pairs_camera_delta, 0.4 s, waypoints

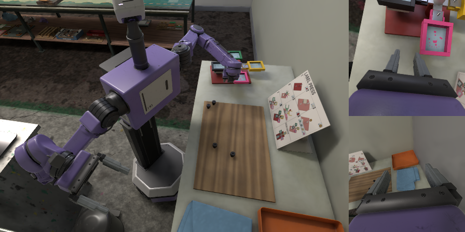R -150 185 494, 90 44 4, -33 72 -61, 94. L 356 -239 1289, 12 15 98, 99 7 -13, 39. Base. Camera 986, -5 -63 -77

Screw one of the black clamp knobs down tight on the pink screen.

R: position x=+0 y=+0 z=+0 | L: position x=-15 y=+136 z=-91 rotation rx=-9.9 ry=+1.1 rz=+4.6 | base forward=+0 left=+0 turn_left=+0.0
